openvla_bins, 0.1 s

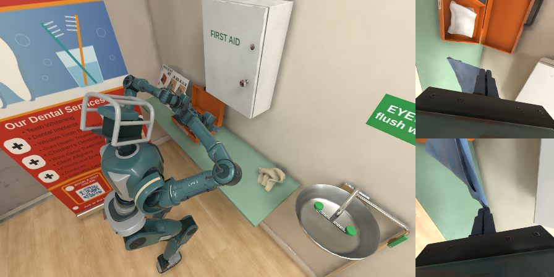R 43 -48 979, 59 21 78, 54 -82 -19, 2. L -85 -163 1109, 60 21 77, 55 -81 -20, 2. Base. Camera 935, -4 -73 -69

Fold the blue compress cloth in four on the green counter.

128 128 128 128 128 128 0 128 128 128 128 128 128 13 128 128 128
